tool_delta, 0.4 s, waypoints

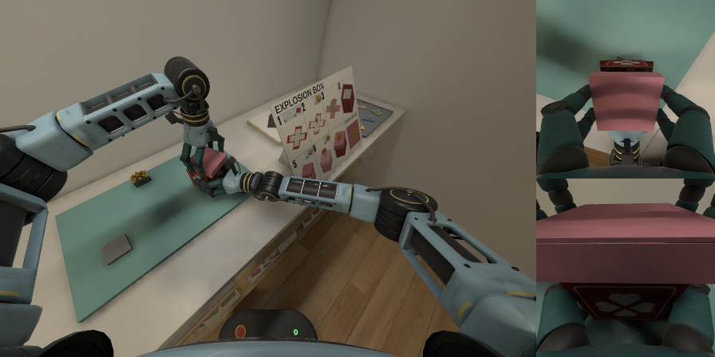R -194 435 390, -92 17 34, 35 0 94, 72, tips 19 -42 131, 19 45 132, -19 46 132, -19 -42 132. L -180 358 384, -10 99 4, 38 0 93, 78, tips 19 48 131, 19 -47 132, -19 -47 132, -19 48 132. Base. Camera 1281, 0 75 66, 100 0 0

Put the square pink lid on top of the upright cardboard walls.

R500500500500501499485t500509500i500485499m500479499r500522498 L499501504500500500485t500491501i500516500m500516500r500483500 B500500500
